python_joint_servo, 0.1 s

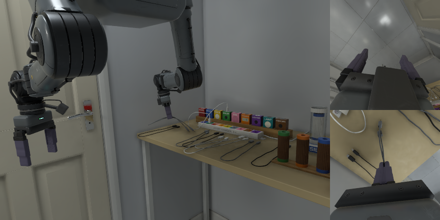R joints -6 7 29 93 -10 -94 -63, 330 -492 97, -12 -12 -99, -70 71 0, 3. L joints -48 5 -6 133 15 -85 23, 160 241 143, 0 0 -100, 50 -87 0, 94. Torso joints 670. Base. Camera -570 451 375, 69 -70 -18, -72 -70 -6
right.servo_j([-0.099, 0.120, 0.511, 1.624, -0.178, -1.644, -1.106])
right.gripper.move(0.003)
left.servo_j([-0.846, 0.088, -0.113, 2.330, 0.268, -1.482, 0.398])
left.gripper.move(0.094)
torso.move(0.670)
base.move(0.000, 0.000, 0.000)

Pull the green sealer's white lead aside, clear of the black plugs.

right.servo_j([-0.154, 0.105, 0.475, 1.665, -0.239, -1.601, -1.166])
right.gripper.move(0.000)
